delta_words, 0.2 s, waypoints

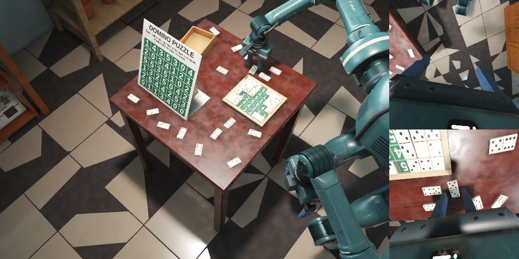R 202 1119 960, 0 100 1, -83 0 55, 34. L 239 919 325, 0 100 0, 18 0 -98, 110. Base. Camera 1879, -4 86 50, 100 4 0

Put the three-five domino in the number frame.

R left 1 down 16 near 1 L right 0 B500500500
